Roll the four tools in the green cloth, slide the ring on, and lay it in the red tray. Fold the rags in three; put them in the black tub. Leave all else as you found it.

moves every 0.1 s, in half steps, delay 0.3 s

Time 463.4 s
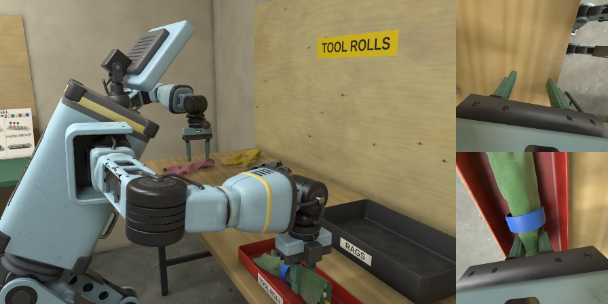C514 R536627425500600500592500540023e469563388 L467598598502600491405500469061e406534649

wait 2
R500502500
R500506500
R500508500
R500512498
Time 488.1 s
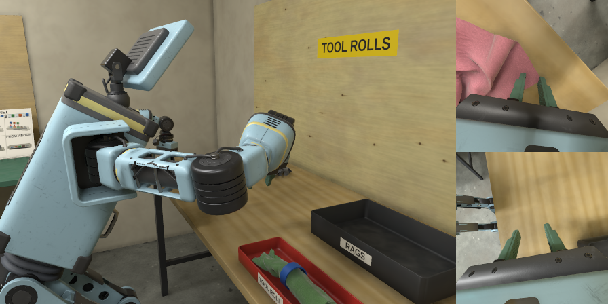C514 R518594503480586546592500540050e494559411 L420630688500600500423500564026e352563656

L500506500500500502493
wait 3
L496506501500500500497
hold
hold
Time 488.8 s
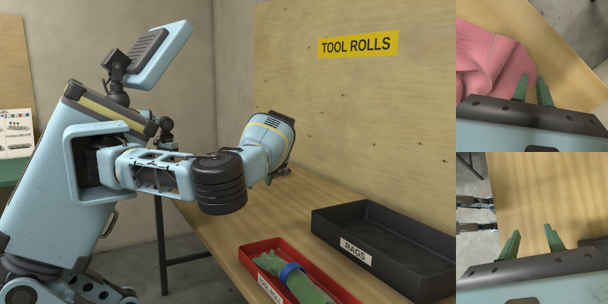C514 R518594503480586546592500540050e494559411 L420630688500600500423500564019e352563656

hold
L498506502500500502494
hold
hold
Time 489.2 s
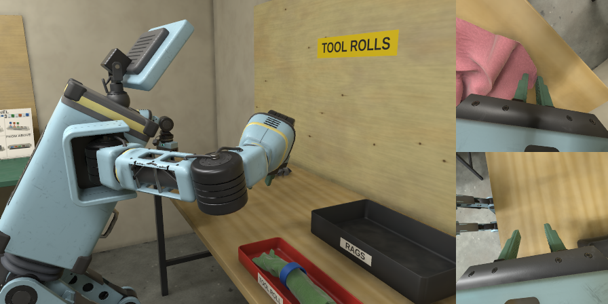C514 R518594503480586546592500540050e494559411 L420630688500600500423500564016e351563656

hold
L498506502500500502497
hold
L498506500500500500503
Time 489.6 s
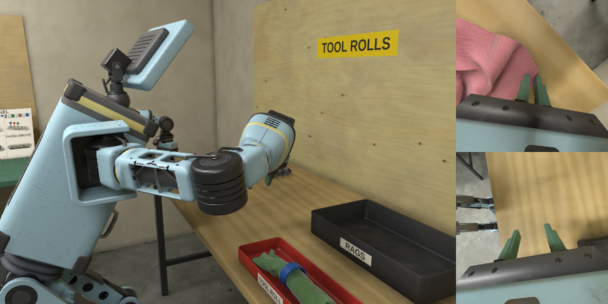C514 R518594503480586546592500540050e494559411 L420630688500600500423500564011e352563656

hold
L498504500500500502495
L498506500500500502500
hold
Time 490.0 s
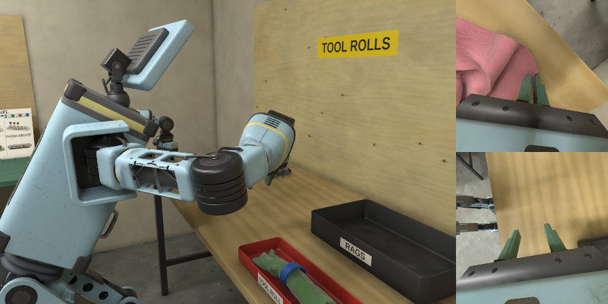C514 R518594503480586546592500540050e494559411 L420630688500600500423500564007e352563656

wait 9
L500496500
L502484500
L504470499
L507458497
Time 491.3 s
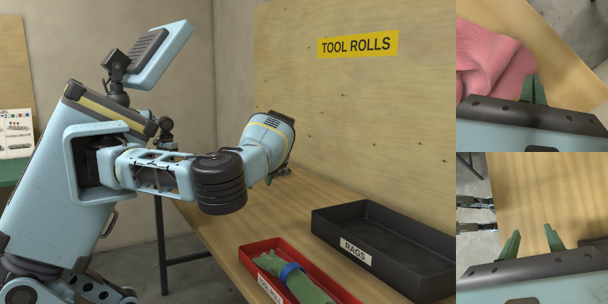C514 R518594503480586546592500540050e494559411 L420630688500600500423500564002e352563656

L513450495496498499500
L520442492492494500500
L529434490488488500500
L538426485482484498500
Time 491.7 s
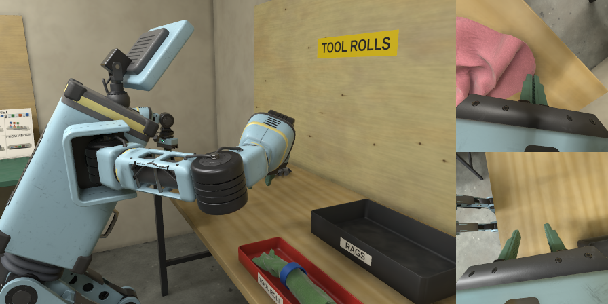C514 R518594503480586546592500540050e494559411 L421623688500600500423500564002e352562656

L545420481478482499500
L548416477476480499500
L548418475476480499500
L547418471474480499500e550470504
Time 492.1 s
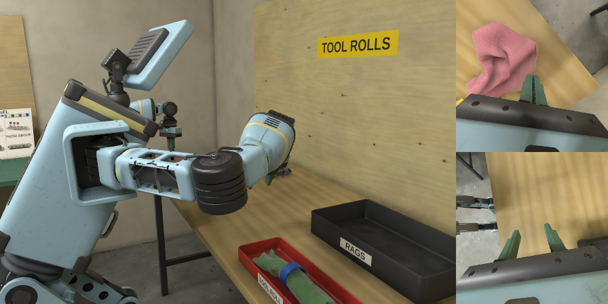C514 R518594504480586546592500540050e494559411 L428608685501599488417508556002e360558658

L546420467474482499500e547466502
L545422462476482499500
L548422457476482499500
L553418452474482497500
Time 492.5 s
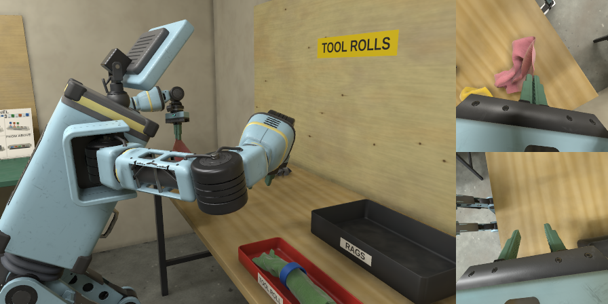C514 R518594504480586546592500540050e494559411 L438590679505595470410517541002e371552659

R500500502 L556418448472482496500
R499500506 L556420444472480498500
R500502510502500500500 L555426440474480499500e534476495
R501502515504500503500 L554430436476482497500e524474493
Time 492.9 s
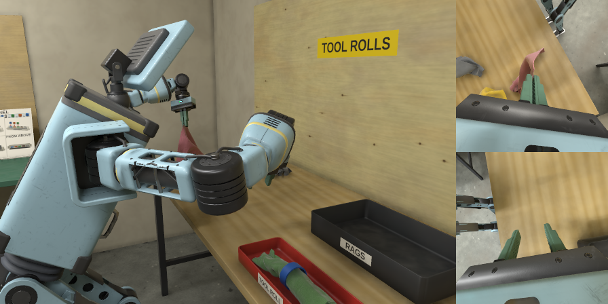C514 R518594504480586546592500540050e494559411 L448572669511588454406525525002e380547658

R500502518505500503500 L555436434478482496500
R499504522505500503500 L551446433478482496500
R499502526508500502500 L550452429480484496500
R498502528507500504500 L550458425482484496500
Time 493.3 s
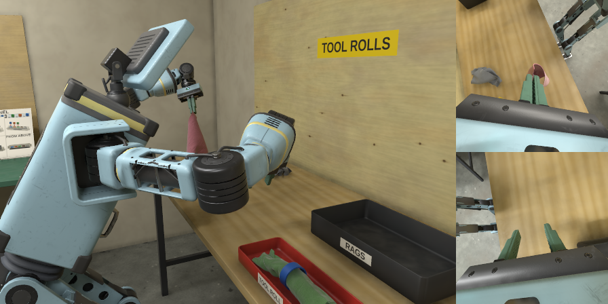C514 R518594506479585548592501540050e495560412 L460556656520578440405529506002e386542657

R498504530509500504500 L552460417484484497500
R500504531509502504500 L551462413484484497500
R499504533509500504500 L552464409484484497500
R499504533509500504500 L549466410486484497500
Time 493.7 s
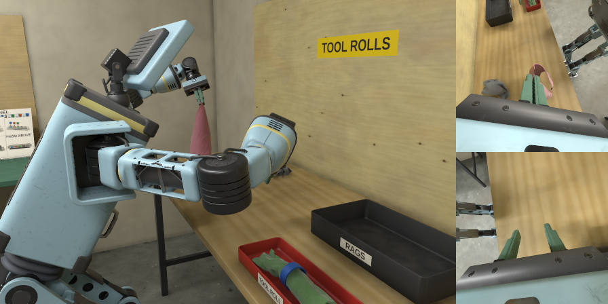C514 R518595512477582552592501540050e497561415 L471546640529569433405531490002e389541656

R499504533511500504500 L547472414488486498500
R499502533511500504500 L543476419488486498500
R500502531511500504500 L538480426491488496500
R500502529509500504500e507504514 L531486437493490496500
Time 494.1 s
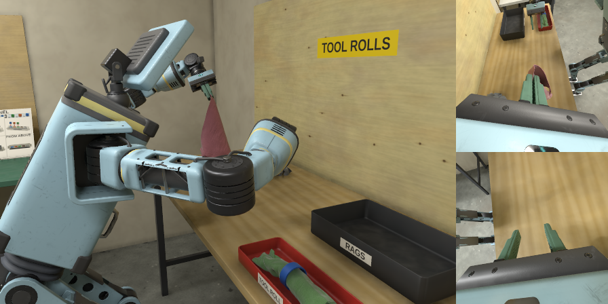C514 R518595519475578558592500540050e499564418 L482538620538561431408531476002e393540655

R499502526509500504500e506504511 L528490445494494499500
R499500524509500504500e504508509 L522492452496494499500
R498502520509500504500e503510507 L520494455498494500500
R499502516509502504500 L516496461
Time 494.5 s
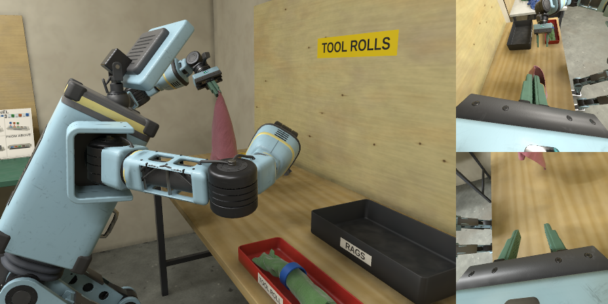C514 R518596526472572564592500540050e501565421 L490535605545556430411531467002e398538653

R500500512509500504500 L512498470500496498500
R500500508507500504500 L508498481
L504498491
hold
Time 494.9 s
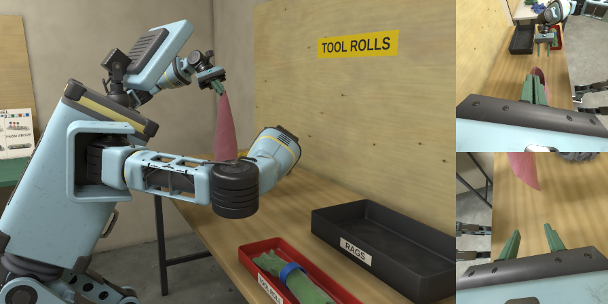C514 R518596530470566569592500540050e501568422 L494533595548555431412531464002e401536652

R500500500
hold
hold
hold
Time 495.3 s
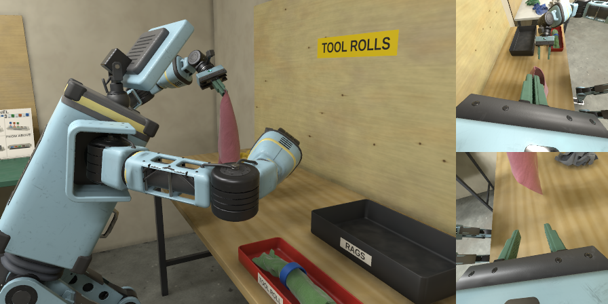C514 R518596530470564570592501539050e501568422 L495533594548555432412531463002e401536652

hold
hold
hold
hold
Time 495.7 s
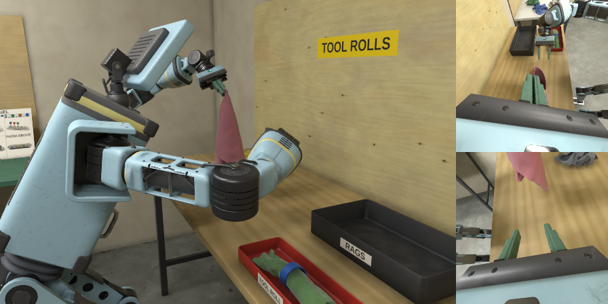C514 R518596530470564570592501539050e501568422 L495533594548555432412531463002e401536652

hold
hold
hold
hold
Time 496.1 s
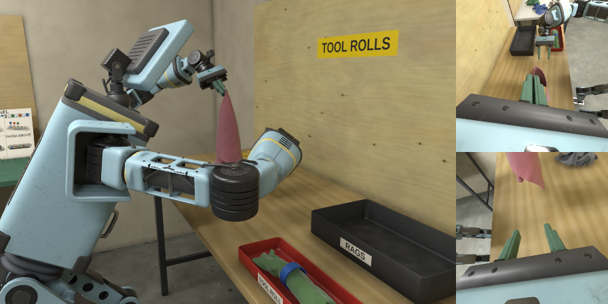C514 R518596530470564570592501539050e501568422 L495533594548555432412531463002e401536652

hold
hold
hold
hold
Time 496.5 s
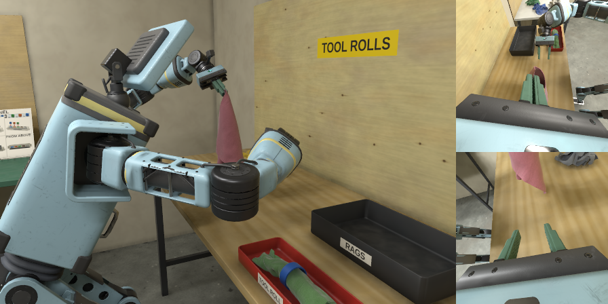C514 R518596530470564570592501539050e501568422 L495533594548555432412531463002e401536652

hold
hold
hold
hold
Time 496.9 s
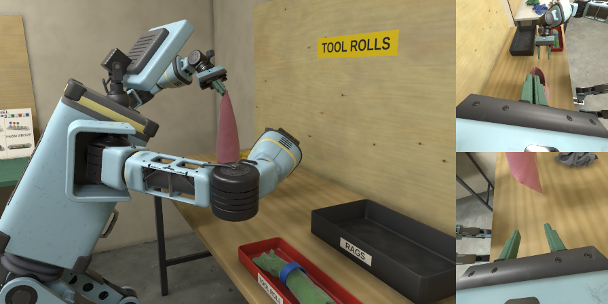C514 R518596530470564570592501539050e501568422 L495533594548555432412531463002e401536652

hold
hold
hold
hold
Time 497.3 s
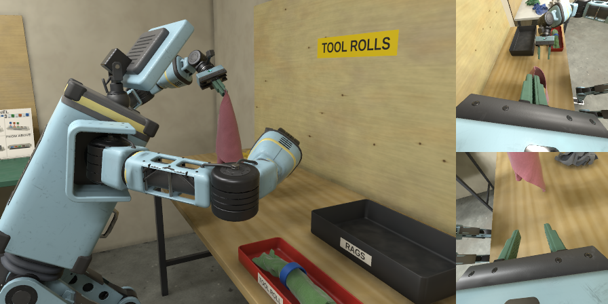C514 R518596530470564570592501539050e501568422 L495533594548555432412531463002e401536652

hold
hold
hold
hold
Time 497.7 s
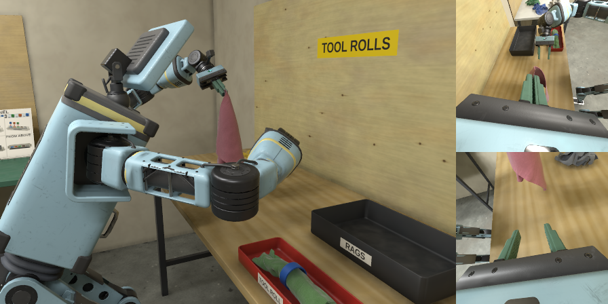C514 R518596530470564570592501539050e501568422 L495533594548555432412531463002e401536652

hold
hold
hold
hold
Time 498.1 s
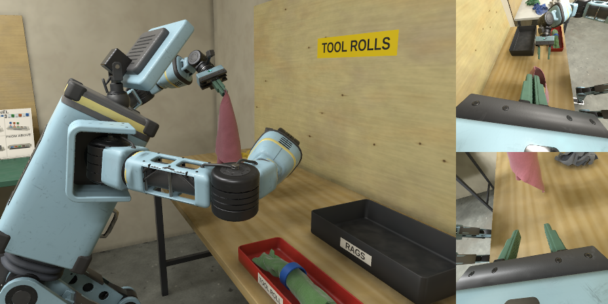C514 R518596530470564570592501539050e501568422 L495533594548555432412531463002e401536652

hold
hold
hold
hold
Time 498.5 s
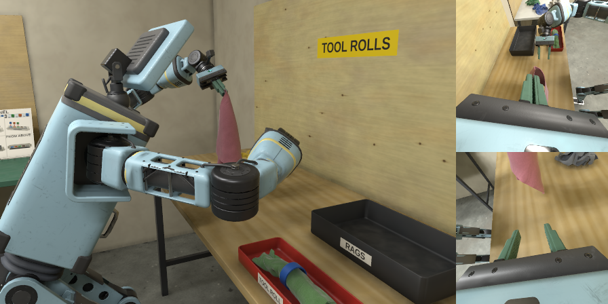C514 R518596530470564570592501539050e501568422 L495533594548555432412531463002e401536652

hold
hold
hold
hold
